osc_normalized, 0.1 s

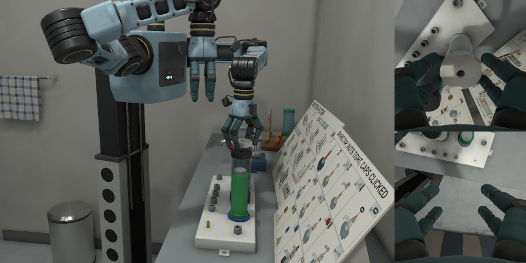R 352 -303 350, -1 0 -100, 45 -89 0, 56, tips 19 -36 131, 19 36 131, -19 36 131, -19 -36 131. L 397 -94 179, 0 0 -100, 51 86 0, 56, tips 19 36 130, 19 -36 131, -19 -37 131, -19 36 131. Base. Camera 676 -1070 464, -39 89 -24, 92 40 0

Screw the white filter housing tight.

[0.000, 0.000, 0.000, 0.000, 0.000, 0.000, -0.02, 0.000, 0.000, 0.000, 0.000, 0.000, 0.000, 0.000, 0.000, 0.000, 0.000, 0.000, 0.000, -0.005, -0.004, -0.004, 0.002, 0.001, -0.010, 0.43, 0.000, 0.000, 0.000, 0.000, 0.000, 0.000, 0.000, 0.000, 0.000, 0.000, 0.000, 0.000, 0.000, 0.000, 0.000]
